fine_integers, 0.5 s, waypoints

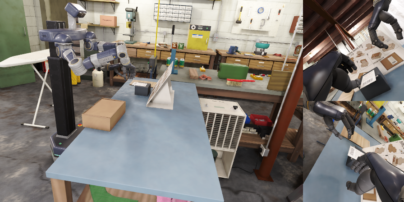R 573 -220 163, 0 0 -100, 18 98 0, 34, tips 15 22 124, 21 71 125, 4 71 125, -12 72 122, -28 74 110. L 509 -66 150, 79 0 -62, -62 0 -79, 26, tips 15 -26 124, 21 -67 126, 4 -67 125, -12 -68 122, -27 -70 110. Base. Camera 973 -1565 575, -14 91 -38, 98 18 7
57327,-22013,16347,2788,31275,22,3382,1463,2244,12419,2102,7138,12548,417,7116,12521,-1238,7212,12179,-2765,7402,10950,50923,-6610,15014,-16783,16812,-8212,2586,1471,-2639,12434,2055,-6720,12570,362,-6731,12521,-1242,-6814,12172,-2727,-7016,10965,0,0,0

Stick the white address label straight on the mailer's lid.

57284,-22112,16351,2854,31352,77,3375,1475,2212,12425,2074,7113,12516,419,7074,12523,-1241,7206,12183,-2765,7378,10946,50927,-6752,15006,-16807,16880,-8131,2561,1468,-2669,12443,2052,-6738,12574,365,-6723,12554,-1245,-6808,12175,-2723,-7026,10964,-45,2327,-43
